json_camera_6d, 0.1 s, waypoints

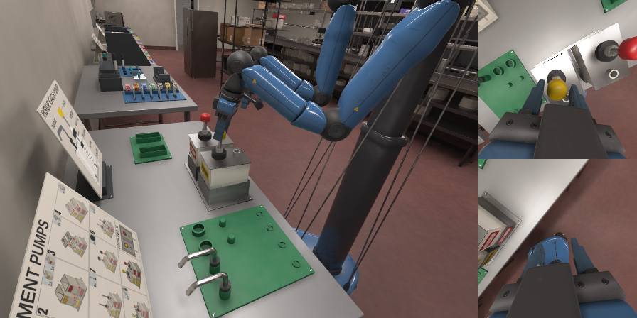R 31 -266 1146, -25 81 54, 21 -50 84, 54. L -60 -86 789, -28 79 54, 23 -49 84, 50. Base. Camera 589, 9 -85 -52
{"right": {"position": [0.031, -0.266, 1.146], "rotation": [-0.946, -0.321, 0.049, 0.213, -0.498, 0.841], "gripper": 0.054}, "left": {"position": [-0.060, -0.086, 0.789], "rotation": [-0.930, -0.363, 0.048, 0.235, -0.489, 0.840], "gripper": 0.050}, "base": [0.000, 0.000, 0.000]}

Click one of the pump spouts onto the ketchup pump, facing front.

{"right": {"position": [0.030, -0.266, 1.146], "rotation": [-0.946, -0.320, 0.048, 0.211, -0.498, 0.841], "gripper": 0.054}, "left": {"position": [-0.058, -0.104, 0.775], "rotation": [-0.931, -0.363, 0.048, 0.234, -0.489, 0.840], "gripper": 0.050}, "base": [0.000, 0.000, -0.001]}
